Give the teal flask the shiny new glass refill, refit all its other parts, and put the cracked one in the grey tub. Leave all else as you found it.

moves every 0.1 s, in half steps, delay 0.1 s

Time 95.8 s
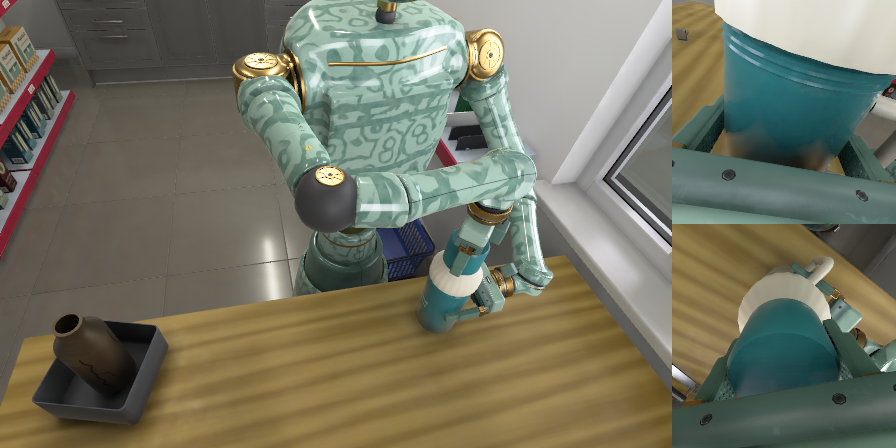C547 R573644366500600500554500584073e504587346 L568678364403517481481500598093e626649445

R498510502
hold
hold
R500504502500526500500
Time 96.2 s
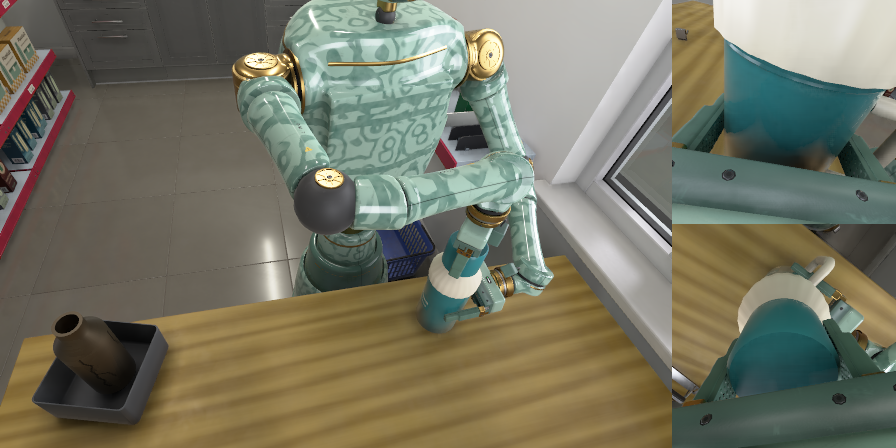C547 R573645366500600500554500584073e504588346 L568678364403518482481500598093e626648445

R500504502500556500500
R500504502500584500500e500530502
R500504502500602500500
R500504502498612500500
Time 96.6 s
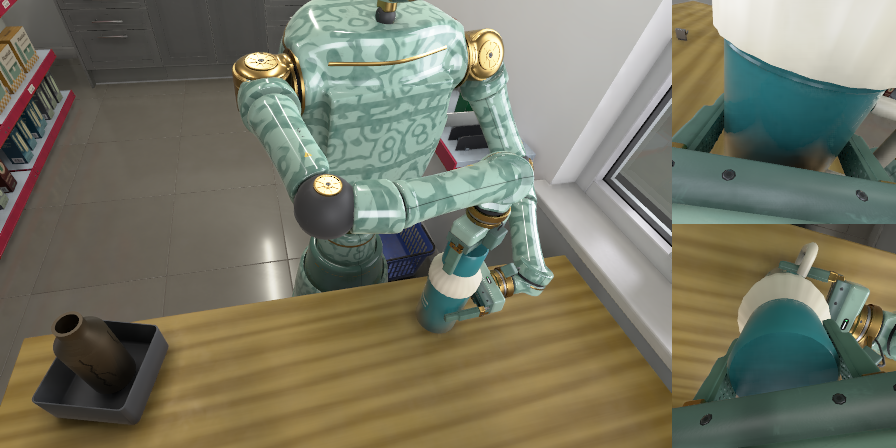C547 R573645366500600500590500545073e504592346 L568678364403517482481500598093e626648445

R500504502498612500500e501536506
R500504502498612500500
R500504502500614502500
R500504502500614502500
